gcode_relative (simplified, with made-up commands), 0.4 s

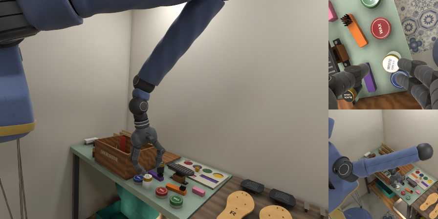R 510 -353 96, 21 -12 -97, -85 47 -24, 47, tips 0 -35 177, 15 34 178, -15 34 178. Base. Camera -38 -796 421, 81 57 -11, 58 -81 7

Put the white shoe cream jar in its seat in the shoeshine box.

G91 G1 X-4.0 Y2.2 Z-2.0 A-0.1 B-0.1 C3.4 S46.9
